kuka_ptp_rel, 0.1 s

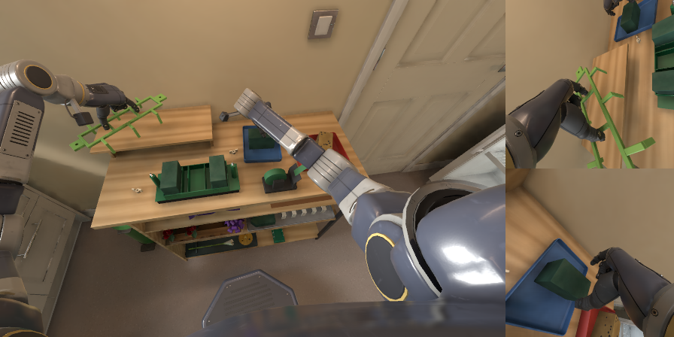R joints 14 54 -51 54 1 -76 37, 669 -225 110, -8 -34 -94, 97 -24 1, 56, tips 15 -1 124, 15 95 125, 6 44 74, -10 41 66, -21 39 60. L joints 35 71 -55 60 69 -70 -50, 677 241 259, 26 17 -95, -55 84 0, 60, tips 15 3 125, 15 -98 125, 7 -45 63, -10 -43 56, -22 -42 51. Torso joints 645. Base. Head -16 56. Camera 104 -19 694, 53 -15 -83, -27 -96 0

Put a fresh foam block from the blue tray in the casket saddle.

R: PTP_REL {A1 0.29, A2 -1.02, A3 -0.34, A4 0.70, A5 -0.47, A6 0.43, A7 0.12}
R: GRIP(48.3)
L: GRIP(44.7)
